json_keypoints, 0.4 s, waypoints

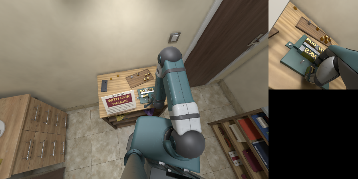R 380 141 29, -3 2 -100, 95 32 -2, 8, tips 15 31 124, 15 64 125, 7 44 63. Base. Head 14 63. Camera 1 188 950, 44 11 -89, 24 -97 0
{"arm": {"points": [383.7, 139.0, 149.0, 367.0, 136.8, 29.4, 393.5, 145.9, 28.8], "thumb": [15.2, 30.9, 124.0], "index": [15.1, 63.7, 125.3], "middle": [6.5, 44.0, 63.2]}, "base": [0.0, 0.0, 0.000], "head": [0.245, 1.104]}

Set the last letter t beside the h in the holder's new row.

{"arm": {"points": [383.9, 138.9, 153.8, 371.0, 138.0, 34.1, 389.8, 144.6, 33.7], "thumb": [16.1, 39.0, 121.8], "index": [16.1, 55.6, 123.1], "middle": [6.5, 44.1, 63.1]}, "base": [-0.1, 0.0, 0.000], "head": [0.243, 1.103]}
